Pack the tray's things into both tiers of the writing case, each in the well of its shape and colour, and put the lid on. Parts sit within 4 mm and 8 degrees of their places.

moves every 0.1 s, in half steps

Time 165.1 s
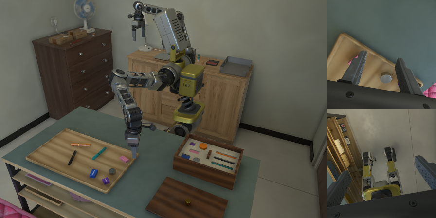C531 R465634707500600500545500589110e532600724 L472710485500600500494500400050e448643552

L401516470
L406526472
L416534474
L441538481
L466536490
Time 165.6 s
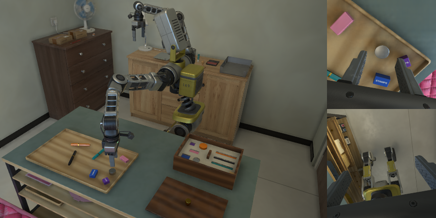C531 R465634707500600500545500589110e532600724 L449717478500600500494500400050e448649549

L485522496
L496508499
hold
hold
L500516500
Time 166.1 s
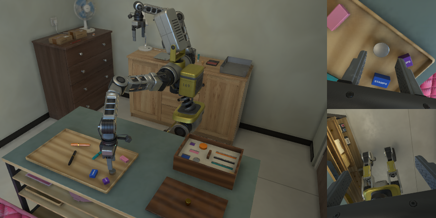C531 R465634707500600500545500589110e532600724 L447720477500600500494500400050e449651548

L500534500
L500546500
L500546500
L500536500
L500524500
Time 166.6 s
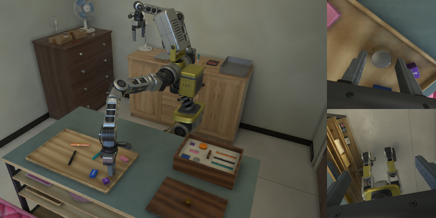C531 R465634707500600500545500589110e532600724 L447731477500600500494500400050e449654547

L500512500
hold
hold
L502500500502500500473
hold
hold
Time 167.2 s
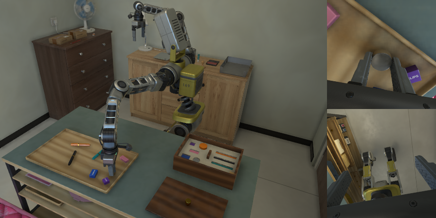C531 R465634707500600500545500589110e532600724 L447732477500600501495500400033e450655546

L498500500
hold
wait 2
L500488500
L502472500
L504456501
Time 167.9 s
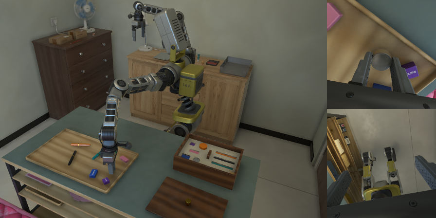C531 R465634707500600500545500589110e532600724 L447728477500600500494500400032e450654546

L514442502
L537432503
L561430504
L582442508
L594456508
